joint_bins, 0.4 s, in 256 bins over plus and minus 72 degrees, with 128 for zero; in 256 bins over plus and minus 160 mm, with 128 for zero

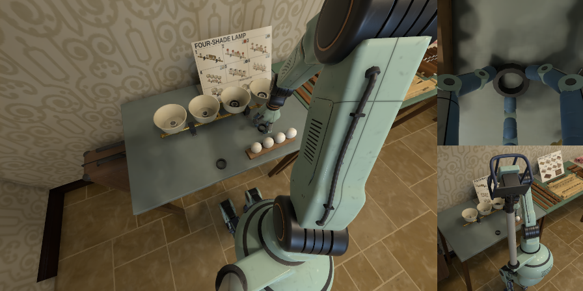R joints 26 21 118 9 32 -20, 353 -186 18, 0 0 -100, 97 -23 0, 44, tips 0 -29 147, 27 15 147, -26 15 147. Torso joints 196. Base. Head -22 62. Camera 37 186 625, 44 -18 -88, -38 -93 0

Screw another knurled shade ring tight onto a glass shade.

127 123 129 128 133 121 48 128 135 125 120 123 124 137 123 124 128 128 128 128 128 128
